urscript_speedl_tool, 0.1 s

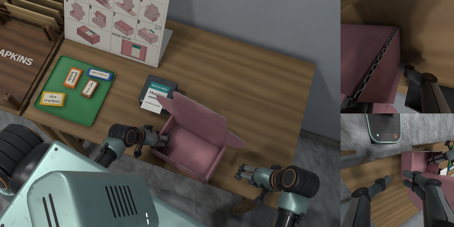R 240 1094 205, -37 91 20, -80 -42 44, 26, tips 0 -22 145, 12 21 146, -12 21 147. L -26 1259 395, 54 81 24, -74 31 59, 3, tips 0 10 143, 12 -11 143, -12 -11 146. Base. Camera 1279, 0 93 36, 100 0 0

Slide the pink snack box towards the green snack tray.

speedl(in_tool([-0.002, -0.011, -0.002, 0.00, 0.00, 0.00]), a=5) # right
rq_move(203) # right
set_thumb([0.000, 0.000, 0.000]) # right
set_index([0.000, 0.000, 0.000]) # right
set_middle([0.000, 0.000, 0.000]) # right
speedl(in_tool([-0.002, -0.008, 0.004, 0.00, 0.00, 0.00]), a=5) # left
rq_move(255) # left
set_thumb([0.000, 0.000, 0.000]) # left
set_index([0.000, 0.000, 0.000]) # left
set_middle([0.000, 0.000, 0.000]) # left
set_base([0.000, -0.008, 0.00])
